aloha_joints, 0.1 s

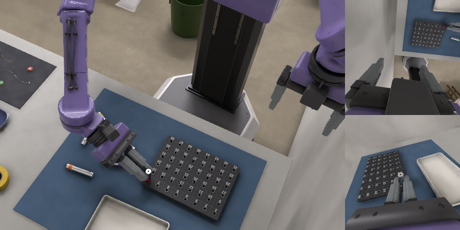R joints 88 4 54 45 23 -54 95, 628 92 51, 2 87 -50, 100 -2 0, 12. L joints 160 -17 -30 95 52 -92 -4, 479 338 319, 0 0 -100, 0 -100 0, 94. Torso joints 708. Camera 954 305 912, -49 -23 -84, -51 86 6
[2.798, -0.290, -0.525, 1.650, 0.902, -1.602, -0.066, 1.00, 1.529, 0.076, 0.950, 0.786, 0.394, -0.949, 1.658, 0.12, 0.708]

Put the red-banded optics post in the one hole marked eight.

[2.792, -0.285, -0.527, 1.644, 0.901, -1.602, -0.065, 1.00, 1.603, 0.173, 0.936, 1.071, 0.374, -0.563, 1.572, 0.00, 0.707]
